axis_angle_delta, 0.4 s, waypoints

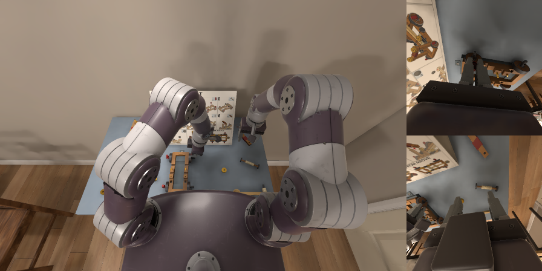R 403 -201 172, -1 1 -100, -11 -99 0, 60. L 372 44 81, -1 21 -98, -100 0 1, 11. Base. Head 0 57. Camera 12 -1 810, 54 0 -84, 0 -100 0

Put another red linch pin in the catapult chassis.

right position: 0.0 0.0 0.0; rotation: -0.50 0.87 0.02 0.1
left position: 0.0 0.0 -0.4; rotation: 0.06 -0.99 -0.08 0.2; gripper: 0.0
base: 0.0 0.0 0.0
